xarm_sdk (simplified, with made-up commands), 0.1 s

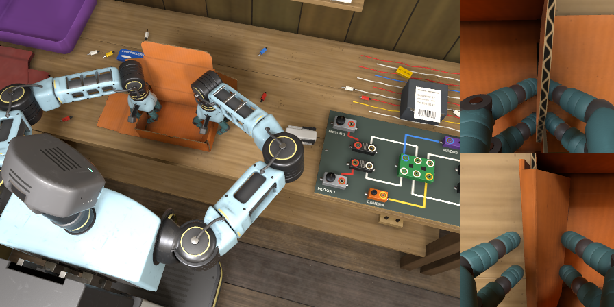R 492 -127 41, 0 0 -100, -2 100 0, 36, tips 19 -23 130, 19 29 130, -19 30 130, -19 -22 130. L 487 96 16, -1 0 -100, 0 100 0, 0, tips 18 7 129, 19 -5 129, -19 -1 128, -19 12 129. Base. Camera -65 -378 1181, 38 14 -91, 26 -96 -4
right.set_servo_cartesian([492.4, -127.1, 40.6, -179.9, 0.1, -178.8])
right.set_gripper_position(273)
right.move_thumb(18.6, -22.7, 130.0)
right.move_index(18.6, 29.4, 129.8)
right.move_middle(-18.6, 29.5, 130.1)
right.move_ring(-18.6, -21.7, 130.4)
left.set_servo_cartesian([486.8, 96.2, 16.0, 179.9, -0.6, 180.0])
left.set_gripper_position(0)
left.move_thumb(18.0, 7.3, 129.4)
left.move_index(18.6, -4.8, 129.3)
left.move_middle(-18.6, -0.7, 128.1)
left.move_ring(-18.6, 11.9, 129.1)
base.move(0.0, 0.0, 0.0)

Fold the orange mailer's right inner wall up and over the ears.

right.set_servo_cartesian([493.1, -126.8, 45.9, -179.9, 0.1, -178.7])
right.set_gripper_position(410)
right.move_thumb(18.5, -27.4, 130.9)
right.move_index(18.6, 42.8, 130.9)
right.move_middle(-18.6, 41.9, 131.1)
right.move_ring(-18.6, -27.9, 130.9)
left.set_servo_cartesian([486.5, 96.6, 10.5, 180.0, -0.7, 179.9])
left.set_gripper_position(3)
left.move_thumb(18.2, -15.6, 115.4)
left.move_index(18.6, 30.2, 98.3)
left.move_middle(-18.6, 23.4, 111.1)
left.move_ring(-18.6, -17.1, 112.0)
